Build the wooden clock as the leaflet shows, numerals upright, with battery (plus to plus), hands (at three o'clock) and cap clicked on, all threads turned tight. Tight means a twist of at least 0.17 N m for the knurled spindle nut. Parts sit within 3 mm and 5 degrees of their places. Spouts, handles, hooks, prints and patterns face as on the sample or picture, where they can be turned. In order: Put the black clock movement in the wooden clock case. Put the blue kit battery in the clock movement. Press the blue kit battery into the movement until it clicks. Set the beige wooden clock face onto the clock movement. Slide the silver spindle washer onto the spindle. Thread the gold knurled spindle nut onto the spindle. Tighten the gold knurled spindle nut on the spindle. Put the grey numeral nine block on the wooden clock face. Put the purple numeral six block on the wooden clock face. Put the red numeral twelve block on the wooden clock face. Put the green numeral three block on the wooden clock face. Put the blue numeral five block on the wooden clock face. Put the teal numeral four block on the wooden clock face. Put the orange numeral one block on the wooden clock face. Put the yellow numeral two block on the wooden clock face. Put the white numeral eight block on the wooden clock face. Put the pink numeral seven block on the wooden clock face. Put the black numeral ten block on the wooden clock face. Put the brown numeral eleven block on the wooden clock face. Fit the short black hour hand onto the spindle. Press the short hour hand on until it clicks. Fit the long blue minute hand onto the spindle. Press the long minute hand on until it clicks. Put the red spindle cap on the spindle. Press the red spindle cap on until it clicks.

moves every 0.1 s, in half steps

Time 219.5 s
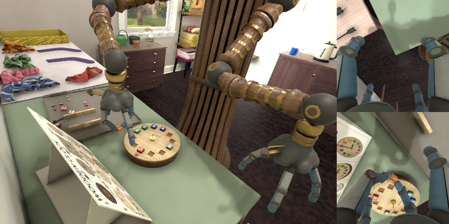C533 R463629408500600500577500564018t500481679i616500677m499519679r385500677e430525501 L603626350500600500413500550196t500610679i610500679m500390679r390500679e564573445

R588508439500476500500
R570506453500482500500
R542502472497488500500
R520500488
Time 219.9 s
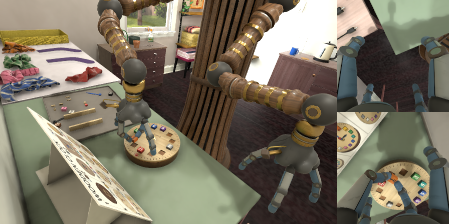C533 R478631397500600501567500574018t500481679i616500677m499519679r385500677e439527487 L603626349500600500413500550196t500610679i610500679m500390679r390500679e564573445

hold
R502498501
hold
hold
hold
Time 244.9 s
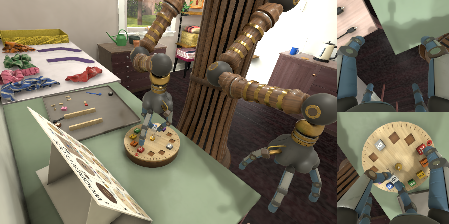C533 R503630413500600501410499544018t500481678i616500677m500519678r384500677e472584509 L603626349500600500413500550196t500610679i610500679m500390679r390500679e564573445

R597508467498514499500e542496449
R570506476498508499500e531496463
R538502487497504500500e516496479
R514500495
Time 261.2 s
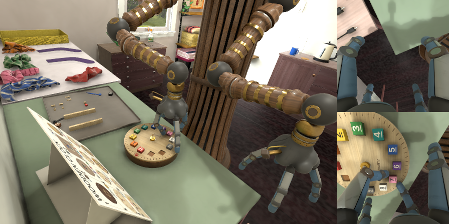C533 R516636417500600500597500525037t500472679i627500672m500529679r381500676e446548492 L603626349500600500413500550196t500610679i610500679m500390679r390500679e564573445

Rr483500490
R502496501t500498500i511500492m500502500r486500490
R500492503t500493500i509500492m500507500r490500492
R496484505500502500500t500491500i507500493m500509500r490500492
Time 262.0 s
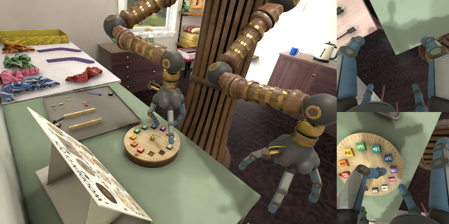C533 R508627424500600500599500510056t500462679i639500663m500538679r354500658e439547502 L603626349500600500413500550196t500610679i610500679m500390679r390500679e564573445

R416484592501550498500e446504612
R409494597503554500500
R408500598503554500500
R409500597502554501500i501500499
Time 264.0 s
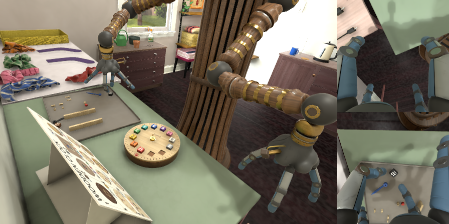C533 R423637514501600500493500400056t500462679i645500659m500538679r354500658e439537613 L603626350500600500413500550196t500610679i610500679m500390679r390500679e564573444

hold
hold
hold
hold
R504498498
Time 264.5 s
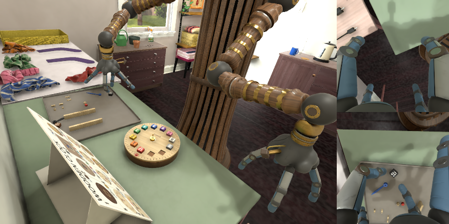C533 R423637514501600500493500400056t500462679i645500659m500538679r354500658e439537613 L603625350500600500413500550196t500610679i610500679m500390679r390500679e564573444

hold
hold
R503498500
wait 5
R504502501499502502500t500506500m500494500
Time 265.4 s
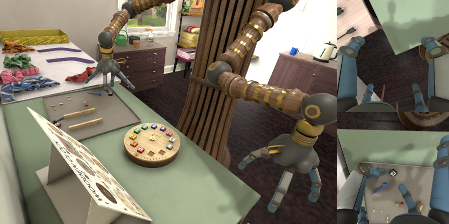C533 R424637514500600500493500400056t500462679i645500659m500538679r354500658e439538613 L603625350500600500413500550196t500610679i610500679m500390679r390500679e564573444

R504508501
R504518501t500506500m500494500
R504524501t500506499m500494499
R504524501t500506499m500494499
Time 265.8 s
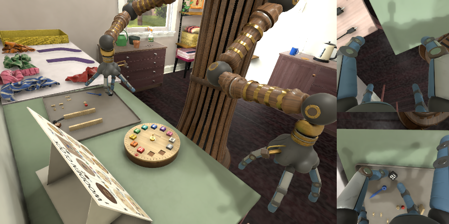C533 R424642514500600500492500400040t500471679i645500659m500530679r354500658e440540612 L603625350500600500413500550196t500610679i610500679m500390679r390500679e564573444

R503522500t500506500m500494500
R502518501t500504500m500495500
R502510501t500504500m500495500
R502504501t500505500m500494500
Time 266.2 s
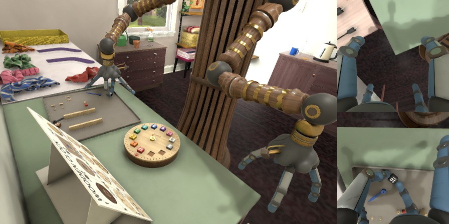C533 R424645514500600499492500400028t500476679i645500659m500524679r354500658e441542612 L603625350500600500413500550196t500610679i610500679m500390679r390500679e564573444

Rm500495500
Rt500505500m500495500
Rt500505500m500494500
Rt500501500m500498499
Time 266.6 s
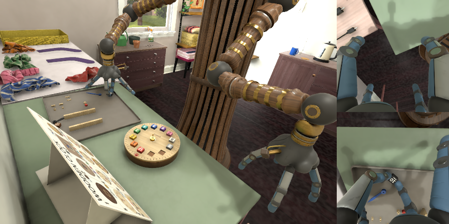C533 R424645514500600499492499400019t500481680i645500659m500520680r354500658e441542612 L603625350500600500413500550196t500610679i610500679m500390679r390500679e564573444

Rt500503498i500500499m500494496r501500501
R504498501t500506495i497500503m500489493r505500504
R503492500t500508495i493500506m500488493r509500507
R504484498i492500506m500489494r508500507
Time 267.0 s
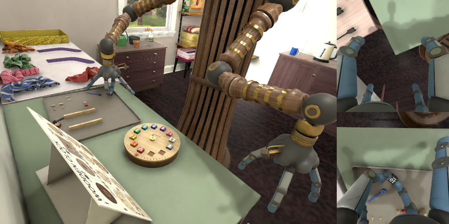C533 R424644514500600499492499400018t500481678i639500663m500519678r361500663e441542612 L603625350500600500413500550196t500610679i610500679m500390679r390500679e564573444

R513464487502496501500i491500507r508500506
R522444472502492501500i493500505r508500506
R540426442500486500500i493500504r508500506
R558416416500478500500i496500502r508500505e449478429
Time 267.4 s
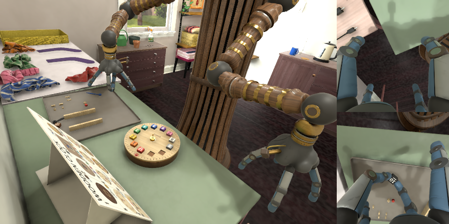C533 R431631504500600500501500400018t500481678i629500671m500519678r369500670e436539608 L603625350500600500413500550196t500610679i610500679m500390679r390500679e564573444

R569422399501474498500i495500503e441482403
R576436389501472498500t500508496i493500504r502500501e443492385
R579458386500470500500i493500504r504500502e453504372
R581478386500470500500e465512363
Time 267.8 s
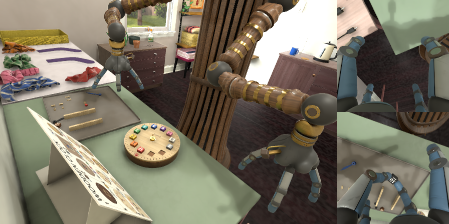C533 R447619479499600500523500403018t500481678i622500674m500519678r375500673e424536583 L603626349500600500413500550196t500610679i610500679m500390679r390500679e564573444

R579490386498472499500i496500502r504500502e477516360
R579496386498472499500r504500502e487514358
R579498389500470500500
R579498389497470500500i498500501r504500502
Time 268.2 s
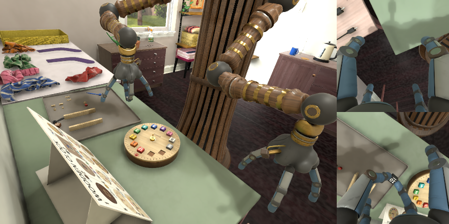C533 R464619454500600501544501410018t500481678i619500676m500519678r379500675e421539551 L603625350500600500413500550196t500610679i610500679m500390679r390500679e564573444

R577500388497472500500
R577498388497472500500e525500360
R577498388497472500500e533492363
R577500388497470500500e544494369
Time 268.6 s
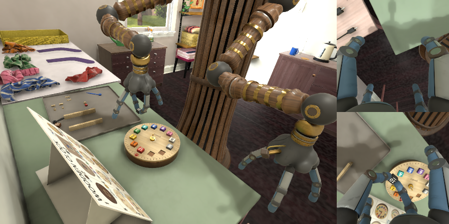C533 R481619428500600501563501422018t500481678i618500676m500519678r381500676e426539520 L603625350500600500413500550196t500610679i610500679m500390679r390500679e564573445

R577506388497470500500e553496374
R574516388497472500500e562498378
R574530388497472500500e574502385
R572542391497472500500e584506393
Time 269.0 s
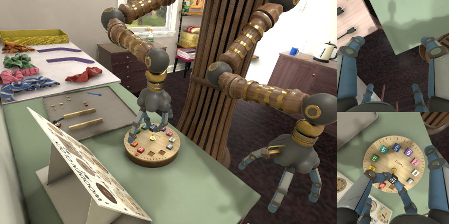C533 R498624403500600501579501438018t500481678i618500676m500519678r381500676e441538492 L603625349500600500413500550196t500610679i610500679m500390679r390500679e564573445

R563542407497476500500e580508410
R549538424496482499500e568508432
R530524452496488499500
R512510479496494499500
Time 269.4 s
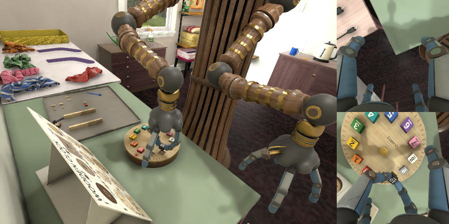C533 R508631388500600501586501449018t500481678i618500676m500519678r381500676e456539476 L603626349500600500413500550196t500610679i610500679m500390679r390500679e564573445

R499502494
R496500502497500500500
hold
R499498502
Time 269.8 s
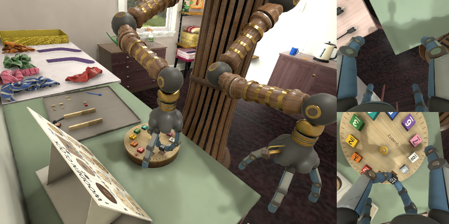C533 R508632388500600500586500449018t500481678i618500676m500519678r381500676e456540476 L603626350500600500413500550196t500610679i610500679m500390679r390500679e564573445

hold
hold
R498498503
hold
R498498503
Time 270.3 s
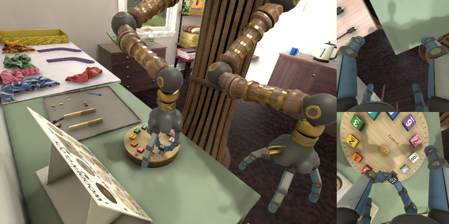C533 R508632388500600500586500449018t500481678i618500676m500519678r381500676e456540476 L603626349500600500413500550196t500610679i610500679m500390679r390500679e564573445

hold
hold
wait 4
R502502501500498500500
R502504501500496500500
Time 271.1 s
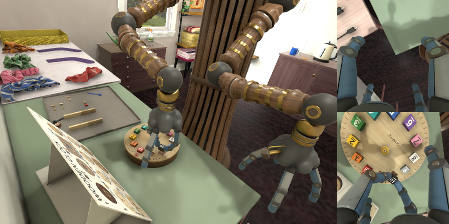C533 R507632387500600500587500450018t500481678i618500676m500519678r381500676e456540476 L603626349500600500413500550196t500610679i610500679m500390679r390500679e564573445

R502510504i499500500m500490495r502500500
R502514504500498500500
R500516503
R502514501i498500500r501500500
